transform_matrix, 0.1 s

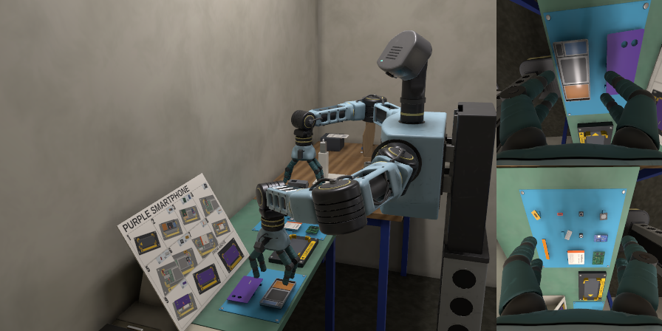R 430 -240 952, 0 0 -100, -100 1 0, 112, tips 19 -66 131, 19 66 131, -19 66 131, -19 -66 131. L 352 298 874, 0 0 -100, 99 -11 0, 67, tips 19 42 131, 19 -41 131, -19 -41 131, -19 41 131. Base. Camera -43 1345 1512, 38 -88 -29, -92 -39 -4
right matrix: -0.007 -1.000 0.000 0.430 -1.000 0.007 0.003 -0.240 -0.003 0.000 -1.000 0.952; gripper: 0.112; thumb: 0.019 -0.066 0.131; index: 0.019 0.066 0.131; middle: -0.019 0.066 0.131; ring: -0.019 -0.066 0.131
left matrix: 0.112 0.994 0.000 0.352 0.994 -0.112 0.002 0.298 0.003 0.000 -1.000 0.874; gripper: 0.067; thumb: 0.019 0.042 0.131; index: 0.019 -0.041 0.131; middle: -0.019 -0.041 0.131; ring: -0.019 0.041 0.131
base: 0.000 0.000 0.000

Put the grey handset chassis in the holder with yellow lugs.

left matrix: 0.015 1.000 -0.001 0.343 1.000 -0.015 0.003 0.295 0.003 -0.001 -1.000 0.848; gripper: 0.068; index: 0.019 -0.042 0.131; middle: -0.019 -0.042 0.131; ring: -0.019 0.042 0.131
